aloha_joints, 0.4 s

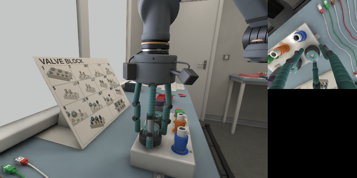R joints 3 -40 44 95 -12 48 16, 538 227 81, -1 -1 -100, -13 99 -1, 68. Torso joints 773. Camera 496 542 269, 27 -94 -22, -96 -28 3
[0.059, -0.692, 0.772, 1.667, -0.217, 0.834, 0.284, 0.53, 0.773]

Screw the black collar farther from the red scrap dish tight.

[0.064, -0.700, 0.782, 1.680, -0.209, 0.802, 0.297, 0.53, 0.773]
